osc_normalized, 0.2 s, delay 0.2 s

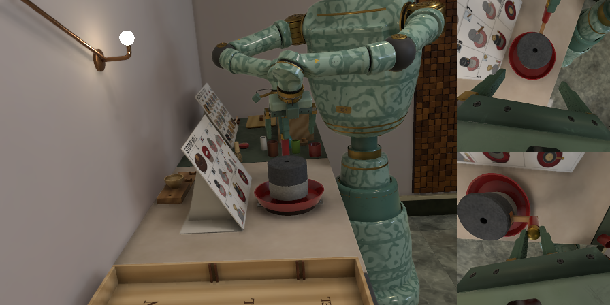R 365 -102 203, -1 0 -100, -59 -81 0, 25. L 528 42 271, -30 -29 -91, -70 71 0, 110. Base. Camera 1510 770 603, -67 -68 -30, -68 72 -10

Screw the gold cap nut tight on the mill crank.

[-0.001, 0.001, -0.003, 0.006, -0.002, -0.094, 0.61, 0.000, 0.000, 0.000, 0.000, 0.000, 0.000, -1.00, 0.000, 0.000, 0.000]
